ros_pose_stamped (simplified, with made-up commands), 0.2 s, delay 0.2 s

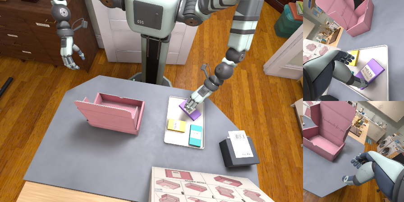R 439 -231 175, -1 34 -94, 100 1 -1, 45, tips 13 11 104, 17 68 105, 3 68 105, -11 69 102. L 433 322 88, -1 0 -100, -83 56 0, 73, tips 13 4 104, 18 -82 106, 3 -82 105, -11 -83 103. Base. Camera 844 199 765, -46 -9 -88, -28 96 5
right_pose: {position: {x: 0.4395, y: -0.2315, z: 0.1748}, orientation: {x: -0.695, y: -0.698, z: -0.119, w: 0.124}}
right_gripper: {position: 0.0447}
right_thumb: {thumb_x: 0.0128, thumb_y: 0.0109, thumb_z: 0.1042}
right_index: {index_x: 0.0174, index_y: 0.0682, index_z: 0.1049}
right_middle: {middle_x: 0.0031, middle_y: 0.0682, middle_z: 0.1051}
right_ring: {ring_x: -0.0106, ring_y: 0.0686, ring_z: 0.1022}
left_pose: {position: {x: 0.4332, y: 0.3219, z: 0.0881}, orientation: {x: 0.467, y: -0.884, z: 0.000, w: 0.004}}
left_gripper: {position: 0.0733}
left_thumb: {thumb_x: 0.0127, thumb_y: 0.0036, thumb_z: 0.1043}
left_index: {index_x: 0.0178, index_y: -0.0824, index_z: 0.1055}
left_middle: {middle_x: 0.0030, middle_y: -0.0822, middle_z: 0.1050}
left_ring: {ring_x: -0.0108, ring_y: -0.0827, ring_z: 0.1026}
base: {forward: 0.0000, left: 0.0000, turn_left: 0.000}

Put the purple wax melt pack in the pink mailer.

right_pose: {position: {x: 0.4387, y: -0.2321, z: 0.1750}, orientation: {x: -0.695, y: -0.698, z: -0.119, w: 0.124}}
right_gripper: {position: 0.0445}
right_thumb: {thumb_x: 0.0125, thumb_y: 0.0110, thumb_z: 0.1042}
right_index: {index_x: 0.0178, index_y: 0.0681, index_z: 0.1049}
right_middle: {middle_x: 0.0031, middle_y: 0.0682, middle_z: 0.1050}
right_ring: {ring_x: -0.0106, ring_y: 0.0685, ring_z: 0.1022}
left_pose: {position: {x: 0.4322, y: 0.3241, z: 0.0599}, orientation: {x: 0.471, y: -0.882, z: 0.000, w: 0.005}}
left_gripper: {position: 0.0731}
left_thumb: {thumb_x: 0.0128, thumb_y: 0.0035, thumb_z: 0.1044}
left_index: {index_x: 0.0177, index_y: -0.0823, index_z: 0.1055}
left_middle: {middle_x: 0.0031, middle_y: -0.0824, middle_z: 0.1050}
left_ring: {ring_x: -0.0108, ring_y: -0.0829, ring_z: 0.1026}
base: {forward: -0.0002, left: -0.0001, turn_left: 0.000}
